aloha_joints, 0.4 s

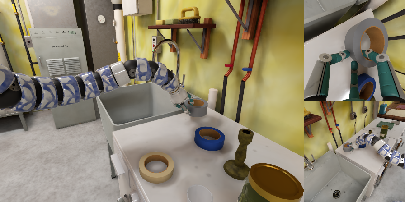R joints 36 9 -31 19 134 25 -136, 909 -271 74, 59 -8 -80, 27 -91 30, 26, tips 0 -21 145, 20 11 146, -17 9 145. Torso joints 768. Camera 289 -797 465, 54 74 -40, 80 -60 -1
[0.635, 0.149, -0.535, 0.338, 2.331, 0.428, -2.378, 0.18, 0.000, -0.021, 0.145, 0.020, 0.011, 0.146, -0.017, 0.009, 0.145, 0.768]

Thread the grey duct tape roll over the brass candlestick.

[0.582, 0.152, -0.548, 0.416, 2.246, 0.491, -2.457, 0.08, 0.000, -0.018, 0.144, 0.012, 0.005, 0.142, -0.013, 0.010, 0.144, 0.768]
